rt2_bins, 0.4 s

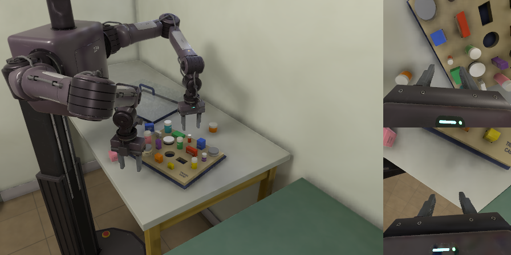R 286 -89 102, 0 0 -100, 100 2 0, 53. L 427 247 103, 0 0 -100, -83 -56 0, 57. Base. Camera 694 -855 771, -20 84 -51, 97 24 2

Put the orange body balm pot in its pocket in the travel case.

0 128 128 128 128 128 128 131 161 194 121 128 127 130 122 128 128 128
